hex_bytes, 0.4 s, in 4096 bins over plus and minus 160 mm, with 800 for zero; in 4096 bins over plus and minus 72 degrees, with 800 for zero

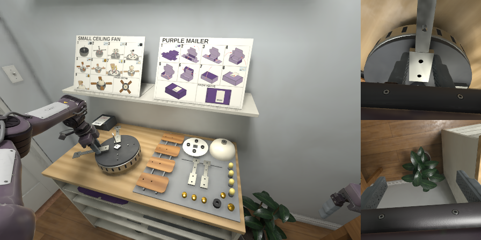R 461 437 155, 0 100 0, -95 0 32, 110. L -437 546 525, 17 98 6, -33 0 94, 35. Base. Head 19 34. Camera 1493, 0 56 83, 100 0 0

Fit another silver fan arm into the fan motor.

8008008008008008000007E27F3802800800800FFF800800800800800
